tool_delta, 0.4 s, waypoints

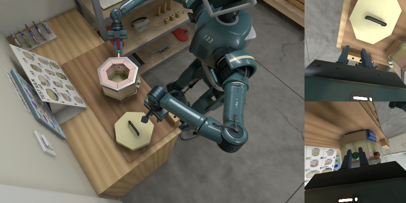R -185 938 817, 5 65 -75, 100 1 7, 21. L 30 881 372, 0 100 0, -68 0 73, 36. Base. Camera 1872, 1 89 46, 100 -2 0

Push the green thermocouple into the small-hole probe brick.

R492500509500500500491 L500500500 B500500500
